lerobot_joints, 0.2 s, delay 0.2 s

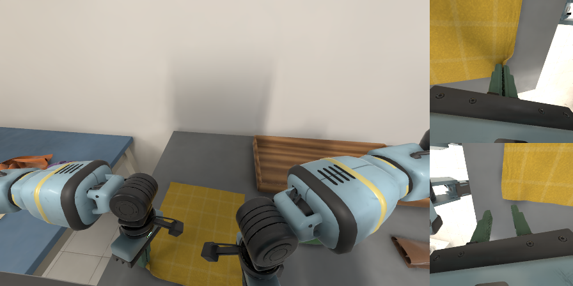R joints 114 19 -107 133 93 -73 7, 231 -59 54, -21 -3 -98, 94 25 -21, 36. L joints 92 51 -93 135 87 -92 -17, 259 202 24, -30 7 -95, -93 20 31, 2. Torso joints 453. Base. Head 7 41. Camera 169 10 515, 74 9 -66, 12 -99 0
{"right_j1.pos": 113.6, "right_j2.pos": 19.1, "right_j3.pos": -107.5, "right_j4.pos": 133.1, "right_j5.pos": 92.7, "right_j6.pos": -73.3, "right_j7.pos": 6.9, "right_grip.pos": 33, "left_j1.pos": 92.0, "left_j2.pos": 50.7, "left_j3.pos": -92.6, "left_j4.pos": 135.0, "left_j5.pos": 86.5, "left_j6.pos": -91.8, "left_j7.pos": -17.1, "left_grip.pos": 2, "t1.pos": 452.5, "forward.pos": 0.0, "left.pos": 0.0, "turn_left.pos": 0.0, "pan.pos": 7.0, "tilt.pos": 41.4}

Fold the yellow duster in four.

{"right_j1.pos": 116.2, "right_j2.pos": 14.1, "right_j3.pos": -109.3, "right_j4.pos": 138.3, "right_j5.pos": 81.3, "right_j6.pos": -73.2, "right_j7.pos": 10.1, "right_grip.pos": 33, "left_j1.pos": 92.1, "left_j2.pos": 50.7, "left_j3.pos": -92.5, "left_j4.pos": 135.1, "left_j5.pos": 86.7, "left_j6.pos": -91.9, "left_j7.pos": -17.1, "left_grip.pos": 3, "t1.pos": 451.7, "forward.pos": 0.0, "left.pos": 0.1, "turn_left.pos": 0.0, "pan.pos": 6.9, "tilt.pos": 41.4}
